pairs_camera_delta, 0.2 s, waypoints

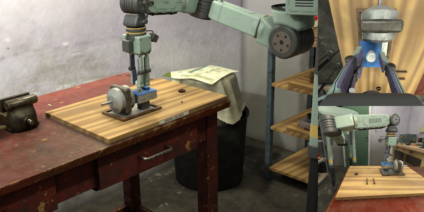R -65 -84 1669, 4 94 33, -68 -22 70, 34. Base. Camera 588, -4 -94 -33

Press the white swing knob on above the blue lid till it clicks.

position x=+3 y=-50 z=-19 rotation rx=+0.1 ry=+0.7 rz=+0.2 grip=+40 | base forward=+0 left=+0 turn_left=+0.0
